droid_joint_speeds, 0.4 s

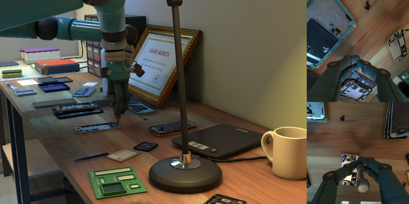R joints 127 54 -107 100 103 -64 153, 513 -110 61, 1 0 -100, 8 -100 0, 3, tips 0 -10 145, 12 9 146, -12 13 145. L joints 105 34 -73 58 -79 91 -91, 563 42 38, -28 -12 -95, -70 -65 29, 0, tips 0 6 145, 12 -4 146, -12 -3 146. Torso joints 381. Base. Camera 71 -1256 391, 43 87 -25, 90 -45 -2

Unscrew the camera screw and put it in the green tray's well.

[0.00, 0.00, 0.00, 0.00, 0.00, 0.00, 0.00, 1.00, 0.000, 0.008, -0.005, 0.000, -0.008, -0.001, 0.000, -0.006, -0.003, 0.00, 0.00, 0.00, 0.00, 0.00, 0.00, 0.00, 1.00, 0.000, 0.000, 0.000, 0.000, 0.000, 0.000, 0.000, 0.000, 0.000, 0.000, 0.000, 0.000, 0.000]
